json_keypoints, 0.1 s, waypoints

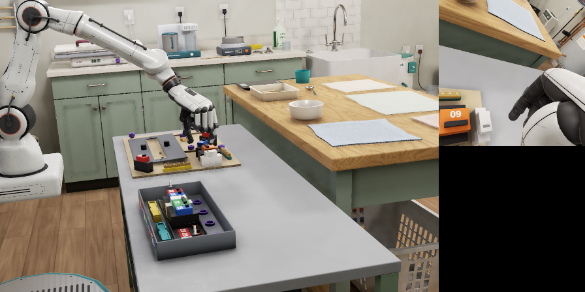R 664 -141 114, 1 0 -100, 81 -58 1, 31, tips 21 30 176, 21 103 178, 9 61 105, -14 57 94, -31 56 84. Base. Camera 334 -1938 605, 21 94 -27, 97 -23 -5
{"arm": {"points": [663.6, -140.3, 234.2, 643.7, -125.9, 114.0, 685.2, -155.7, 114.4], "thumb": [21.4, 29.9, 176.5], "index": [21.1, 103.2, 178.4], "middle": [9.0, 61.4, 105.2], "ring": [-13.9, 57.2, 94.1], "little": [-30.6, 55.9, 84.2]}, "base": [0.0, 0.0, 0.000]}

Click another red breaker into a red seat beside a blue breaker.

{"arm": {"points": [692.7, -48.7, 233.6, 672.9, -33.3, 113.6, 712.9, -64.8, 113.7], "thumb": [20.7, 30.6, 176.7], "index": [20.9, 102.8, 178.4], "middle": [8.8, 61.9, 105.1], "ring": [-14.0, 57.2, 94.1], "little": [-30.3, 55.9, 84.3]}, "base": [0.4, -0.1, -0.001]}
